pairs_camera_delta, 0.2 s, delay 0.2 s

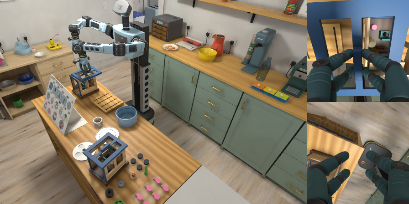R -707 -475 1832, -4 77 64, 37 -58 72, 28, tips 18 -22 131, 19 22 131, -19 22 131, -19 -22 131. L -559 -254 1608, -3 78 63, -72 -45 53, 9, tips 19 12 131, 19 -13 132, -19 -12 132, -19 14 131. Base. Camera 1100, 4 -77 -63

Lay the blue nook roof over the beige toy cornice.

R: position x=+0 y=+0 z=+0 grip=+1 index index_x=+0 index_y=+1 index_z=+0 middle middle_x=+0 middle_y=+0 middle_z=+0 ring ring_x=+0 ring_y=-1 ring_z=+0 | L: position x=-65 y=-19 z=+59 rotation rx=+0.3 ry=-0.2 rz=+0.3 grip=-9 thumb thumb_x=+0 thumb_y=-7 thumb_z=-3 index index_x=+0 index_y=+12 index_z=-4 middle middle_x=+0 middle_y=+9 middle_z=-3 ring ring_x=+0 ring_y=-8 ring_z=-3 | base forward=+0 left=+0 turn_left=+0.0
